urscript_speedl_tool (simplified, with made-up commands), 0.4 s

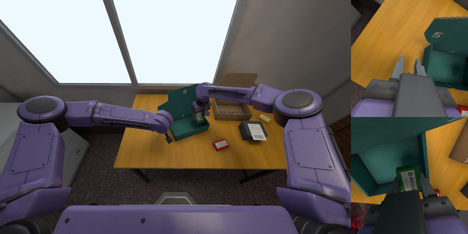R 147 585 461, 0 100 -1, 95 0 31, 51. L -97 556 376, -20 84 50, 93 0 37, 29. Base. Head 0 52. Camera 1456, 0 79 62, 100 0 0

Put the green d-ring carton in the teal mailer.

right: speedl(in_tool([0.016, -0.013, 0.000, 0.00, 0.00, -0.07]), a=5)
right: rq_move(123)
left: speedl(in_tool([0.000, 0.000, 0.000, 0.00, 0.00, 0.00]), a=5)
left: rq_move(175)
set_base([0.000, 0.000, 0.000])
set_head([0.00, 0.00])
